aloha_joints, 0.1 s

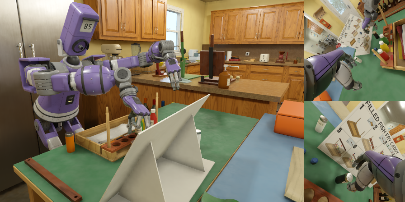R joints 124 20 -87 67 53 -78 44, 710 -121 113, 0 -26 -97, 100 0 0, 54, tips 15 12 124, 23 81 126, 6 81 125, -10 40 66. L joints 138 47 -86 78 95 -68 -17, 650 226 234, 15 15 -98, -71 70 0, 54, tips 15 -12 124, 24 -81 126, 7 -82 125, -10 -41 66. Torso joints 322. Base. Camera 1182 -631 424, -60 76 -26, 78 62 1
[2.412, 0.825, -1.509, 1.362, 1.659, -1.180, -0.290, 0.57, 0.015, -0.012, 0.124, 0.024, -0.081, 0.126, 0.007, -0.082, 0.125, -0.010, -0.041, 0.066, 2.166, 0.355, -1.516, 1.166, 0.924, -1.353, 0.777, 0.57, 0.015, 0.012, 0.124, 0.023, 0.081, 0.126, 0.006, 0.081, 0.125, -0.010, 0.040, 0.066, 0.322, 0.000, 0.000, 0.000]

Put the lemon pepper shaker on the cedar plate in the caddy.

[2.413, 0.826, -1.509, 1.362, 1.659, -1.181, -0.290, 0.56, 0.015, -0.012, 0.125, 0.024, -0.081, 0.126, 0.007, -0.081, 0.125, -0.010, -0.041, 0.066, 2.173, 0.359, -1.543, 1.169, 0.936, -1.336, 0.787, 0.56, 0.015, 0.012, 0.124, 0.023, 0.081, 0.125, 0.006, 0.081, 0.125, -0.010, 0.040, 0.066, 0.321, 0.000, 0.000, 0.000]
